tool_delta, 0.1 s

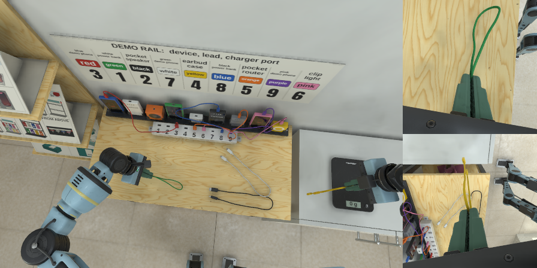R 442 779 82, -20 98 -4, 12 -1 -99, 2. L -211 1041 154, 40 91 -11, -24 -1 -97, 2. Base. Camera 1123, 0 95 30, 100 0 0

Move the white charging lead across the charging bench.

R500500500500500500498 L498499539500500500498
